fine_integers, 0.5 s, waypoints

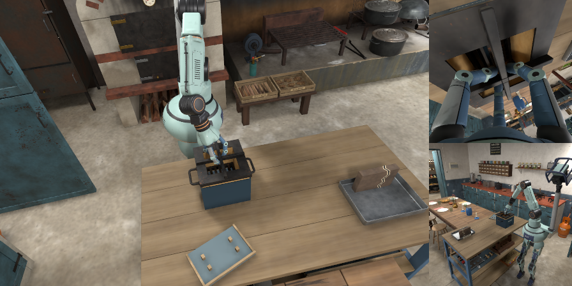R -4 -478 190, 28 -26 -92, 68 -63 38, 22, tips 0 -15 145, 20 7 147, -21 7 147. Base. Camera -92 -1233 1006, 7 72 -69, 98 -18 -8
-432,-47815,18986,25445,11090,2189,2233,0,-1458,14458,1955,738,14736,-2097,669,14675,0,0,0

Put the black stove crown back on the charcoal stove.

-498,-47688,19004,25361,11126,2201,3962,0,-2744,14670,2340,1344,14670,-2405,1558,14652,-5,2,0
